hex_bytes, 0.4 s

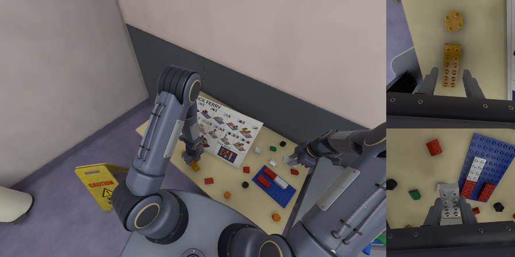R 489 689 307, -16 98 10, -49 0 -87, 31. L -2 780 345, 0 100 -1, 80 0 61, 46. Base. Camera 828, 0 81 59, 100 0 0

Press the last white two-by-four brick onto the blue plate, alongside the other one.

864C189EA8747F9A00D0280080080080080080095F800800800
